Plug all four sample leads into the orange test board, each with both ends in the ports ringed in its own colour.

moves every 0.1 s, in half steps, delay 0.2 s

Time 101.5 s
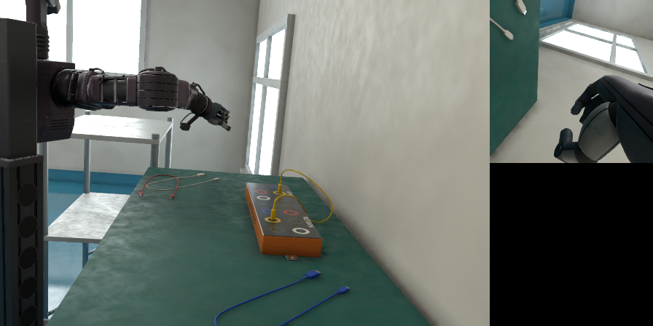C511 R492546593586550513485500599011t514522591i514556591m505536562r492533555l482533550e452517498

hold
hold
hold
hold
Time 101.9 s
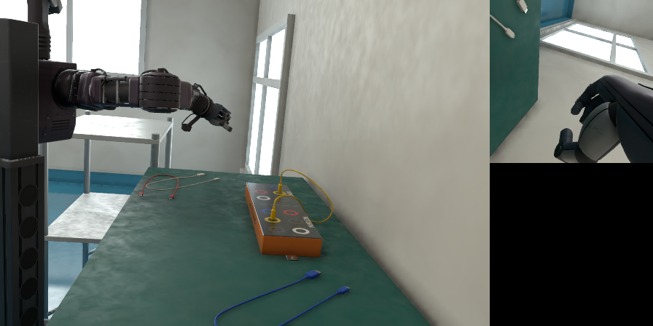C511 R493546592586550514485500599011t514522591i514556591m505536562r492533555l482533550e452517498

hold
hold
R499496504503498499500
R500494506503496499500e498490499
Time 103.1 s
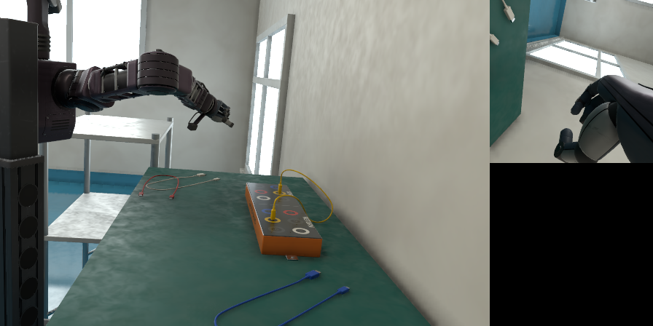C511 R492543597581547534464494593011t514522591i514556591m505536562r492533555l482533550e451504499

R456516523483456511500
R447526517476452515500
R437536510467448520500e506438555
R431546497459448526500
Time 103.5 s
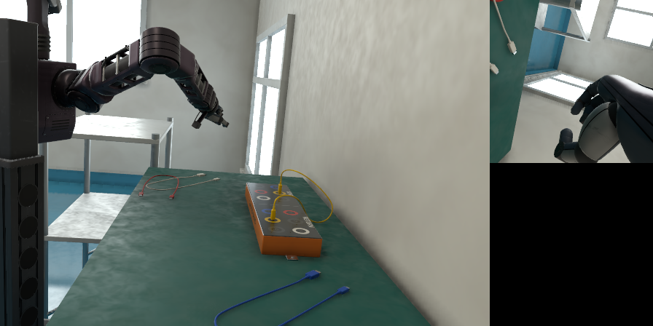C511 R485545601568554549443499582011t514522591i514556591m505536562r492533555l482533550e450494504

R430554482451450529500
R430556469444452531500e514456579
R433554455437454533500e515466582
R440548443431458533500e517474584
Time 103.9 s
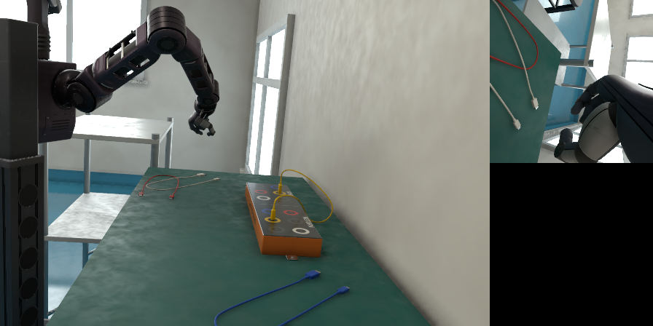C511 R471555600539578549418506556011t514522591i514556591m505536562r492533555l482533550e451481516

R448538433428462530500e515480588
R457528430429466526500e514488586
R467518433432470523500e514498579
R476510436434474519500e514504575
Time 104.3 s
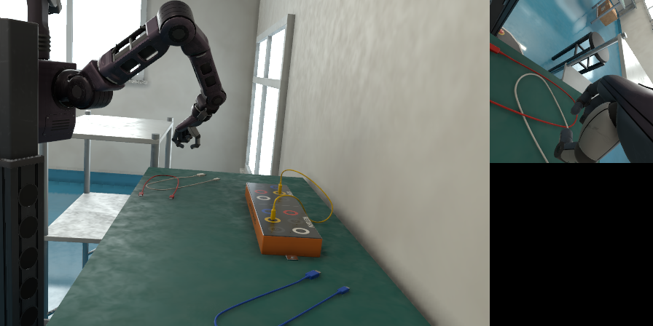C511 R458565585509599508403507525011t514522591i514556591m505536562r492533555l482533550e455475537

R484504443440478515500e514508569
R489498454447482511500e512510557
R492494463456486510500e509512548
R496494471466488507500e506512536
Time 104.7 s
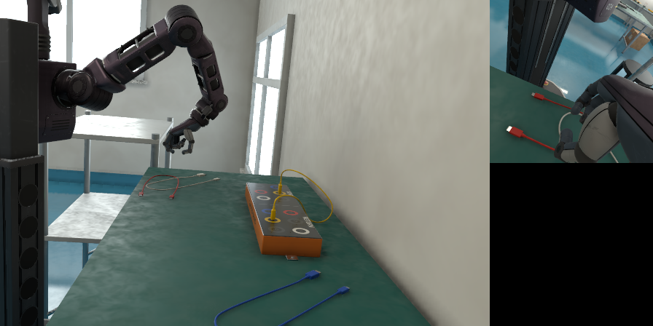C511 R455566572500595467400503507011t514522591i514556591m505536562r492533555l482533550e457476550

R497494480475492504500e505508527
R498496489485496501500e504506514
R497498497494498500500e502504507
hold
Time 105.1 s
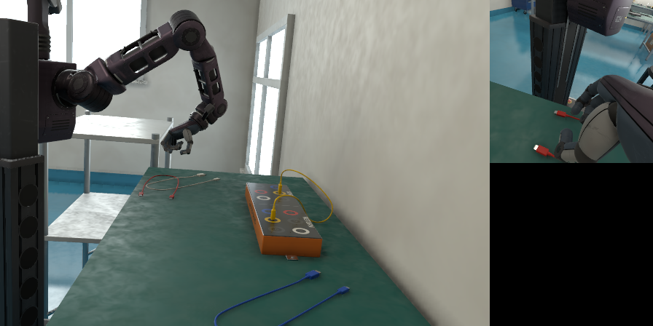C511 R454565567500587450400500500011t514522591i514556591m505536562r492533555l482533550e458477556

hold
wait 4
R498528499
R498558499
R498584499
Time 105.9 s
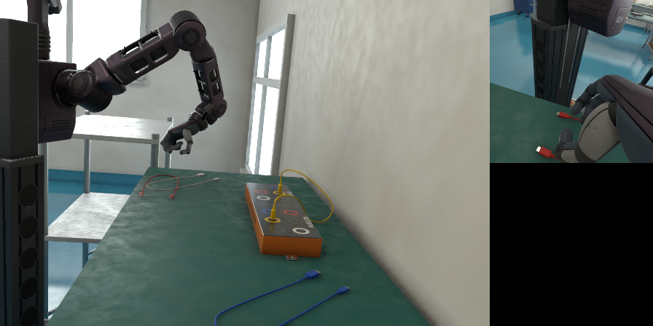C511 R454565567500587450400500500011t514522591i514556591m505536562r492533555l482533550e458478556

R498590499
R496582499
R496564499
R497542501
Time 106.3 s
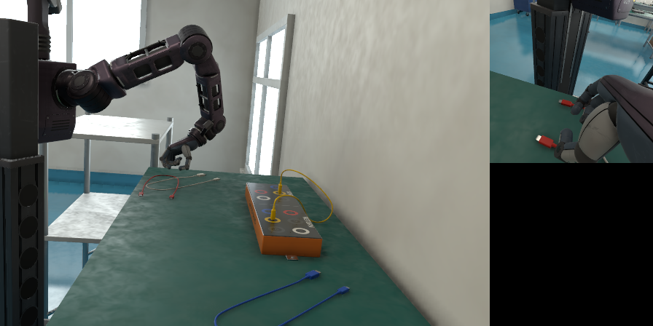C511 R454579567500586450400500500011t514522591i514556591m505536562r492533555l482533550e463487560

R498524499
R500512500
hold
hold
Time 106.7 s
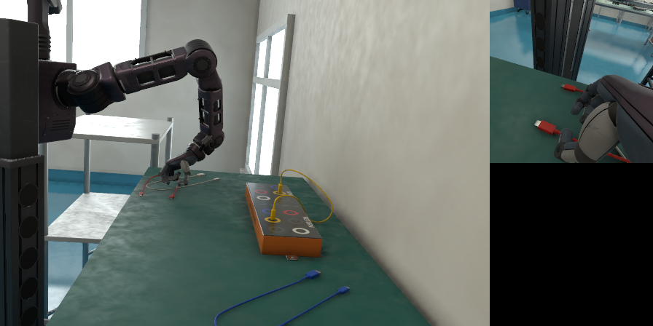C511 R454589567500586450400500500011t514522591i514556591m505536562r492533555l482533550e467495563

hold
R496510486
R497520471500502500500
R499526466
R499524472500502500500
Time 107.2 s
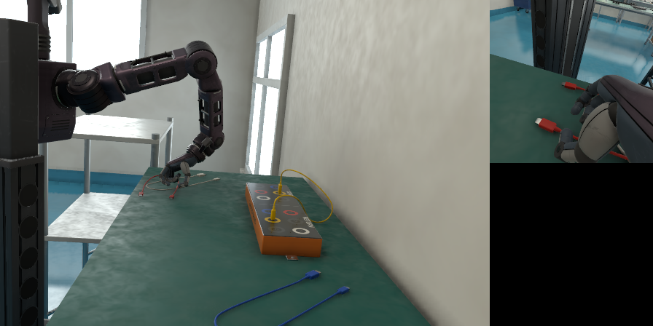C511 R454591565500587450400500500011t514522591i514556591m505536562r492533555l482533550e467497562

R498520482
R499516491
R499510497
R499506497
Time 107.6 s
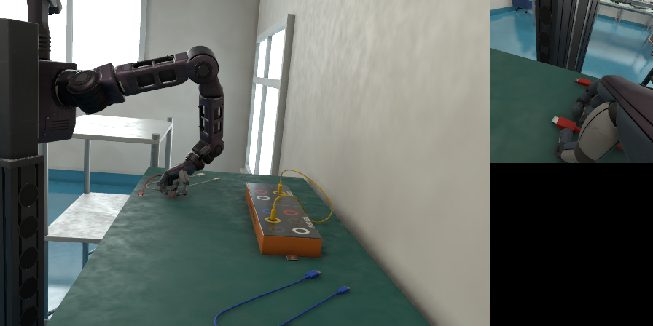C511 R454596560499587450400500501011t514522591i514556591m505536562r492533555l482533550e469500560

hold
hold
Rt500504500i500496500
hold
Ri500496500
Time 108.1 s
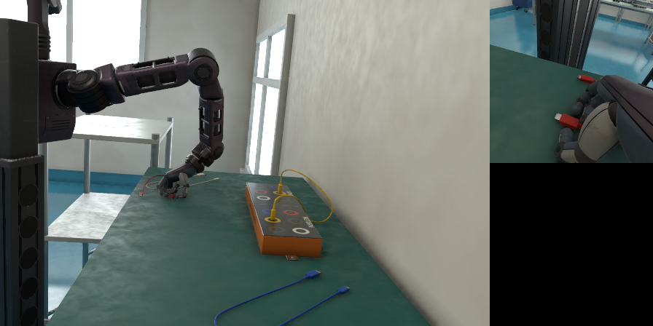C511 R454597560499587450400500501011t514522590i514556591m505536562r492533555l482533550e469500560

Rt500503500i500496500
Ri501496500
Rt500498500i501495500
Ri501495500
